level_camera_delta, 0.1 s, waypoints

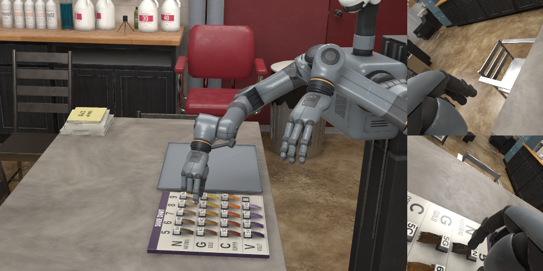R -3 764 1553, -1 100 -4, -36 -4 -93, 22, tips 17 20 124, 26 73 124, 6 44 74, -13 40 66. L 237 481 1242, 0 100 0, 54 0 84, 96, tips 17 13 122, 29 -106 123, 6 -107 125, -18 -107 121. Base. Camera 1633, 1 34 94, 100 -2 0

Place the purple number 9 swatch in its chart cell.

R499477533500499499501t500500500i500500500m500500500r500500500 L500500500500500500500 B500500500
